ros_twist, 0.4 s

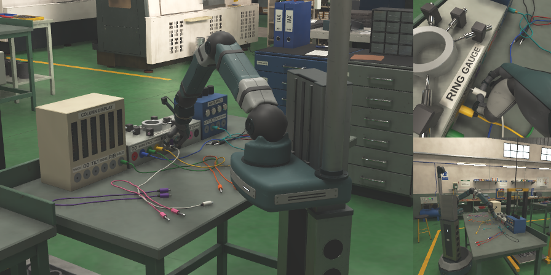R 194 -647 32, 60 -6 -80, -71 -51 -49, 2, tips 18 34 106, 20 56 108, 6 46 63. Base. Camera 723 1636 767, -27 -92 -28, -96 29 0

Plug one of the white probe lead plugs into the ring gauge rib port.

twist: {linear: {x: 0.004, y: -0.005, z: 0.001}, angular: {x: 0.00, y: 0.00, z: 0.00}}
gripper: {position: 0.000}
thumb: {thumb_x: 0.003, thumb_y: 0.010, thumb_z: -0.008}
index: {index_x: 0.003, index_y: -0.010, index_z: -0.008}
middle: {middle_x: 0.000, middle_y: 0.000, middle_z: 0.000}
cmd_vel: {linear: {x: 0.000, y: 0.000}, angular: {z: 0.000}}
